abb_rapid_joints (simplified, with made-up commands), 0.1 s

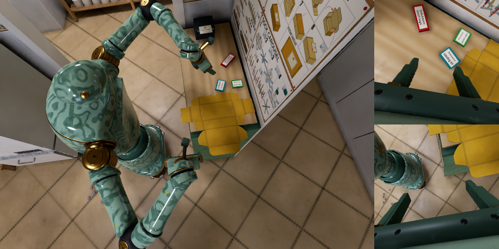R joints 98 71 -59 118 -101 117 -76, 420 -263 180, -1 42 -91, 100 0 -1, 110. L joints 128 32 -105 101 -132 102 54, 601 176 159, 47 19 -86, 31 -95 -4, 70. Torso joints 224. Base. Camera 469 -402 911, -2 35 -93, 99 -12 -7
T_ROB_R: MoveAbsJ [98.4,70.9,-58.9,117.6,-100.9,116.6,-76.2], v10, fine, tool0;
T_ROB_R: g_MoveTo 110.0;
T_ROB_L: MoveAbsJ [128.4,32.5,-105.1,101.4,-131.8,101.8,53.9], v10, fine, tool0;
T_ROB_L: g_MoveTo 70.1;
Set_torso [224.1];
Set_base [0.0,0.0,0.0];

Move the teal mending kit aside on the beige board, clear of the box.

T_ROB_R: MoveAbsJ [98.4,70.9,-58.9,117.6,-100.8,116.6,-76.2], v20, fine, tool0;
T_ROB_L: MoveAbsJ [124.3,22.0,-107.5,88.5,-135.3,107.5,66.4], v600, fine, tool0;
Set_base [0.0,-0.3,0.0];
